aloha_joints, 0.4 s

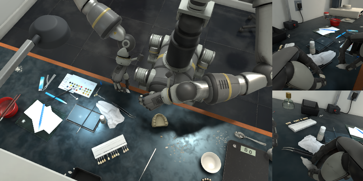R joints 82 61 -118 125 3 -57 137, 486 -184 67, 18 40 -90, 91 -42 0, 8, tips 14 29 104, 20 49 105, 5 50 105, -9 36 47, -18 35 43. L joints 56 27 -72 95 67 -38 34, 510 -96 93, -35 -54 -77, -83 55 -1, 0, tips 13 -31 105, 14 -48 106, 5 -37 60, -8 -34 53, -18 -33 48. Torso joints 255. Camera 870 -13 836, -45 -14 -88, -34 94 3
[0.976, 0.468, -1.255, 1.652, 1.169, -0.656, 0.599, 0.00, 0.013, -0.031, 0.105, 0.014, -0.048, 0.106, 0.005, -0.037, 0.060, -0.008, -0.034, 0.053, -0.018, -0.033, 0.048, 1.426, 1.059, -2.055, 2.180, 0.055, -0.992, 2.384, 0.10, 0.014, 0.029, 0.104, 0.020, 0.049, 0.105, 0.005, 0.050, 0.105, -0.009, 0.036, 0.047, -0.018, 0.035, 0.043, 0.255]

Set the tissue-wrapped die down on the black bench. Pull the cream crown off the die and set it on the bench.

[0.980, 0.472, -1.329, 1.788, 0.705, -0.882, 0.805, 0.00, 0.013, -0.034, 0.103, 0.014, -0.044, 0.104, 0.005, -0.037, 0.060, -0.008, -0.034, 0.053, -0.018, -0.033, 0.048, 1.524, 1.001, -2.135, 2.125, 0.226, -1.016, 2.102, 0.00, 0.015, 0.045, 0.099, 0.019, 0.041, 0.102, 0.005, 0.043, 0.102, -0.009, 0.035, 0.047, -0.018, 0.035, 0.043, 0.254]
